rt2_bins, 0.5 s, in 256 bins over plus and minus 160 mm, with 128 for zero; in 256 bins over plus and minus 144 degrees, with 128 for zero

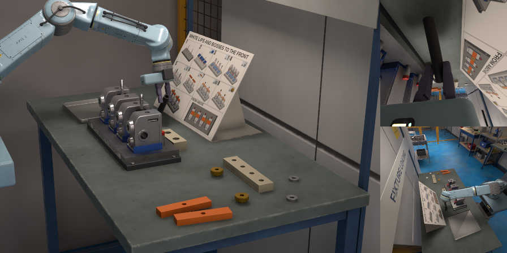R 704 -9 96, 2 -31 -95, 100 7 0, 19. Base. Camera -64 -1854 707, 40 86 -33, 91 -42 0

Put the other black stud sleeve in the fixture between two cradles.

0 119 121 131 101 126 127 255 128 128 128
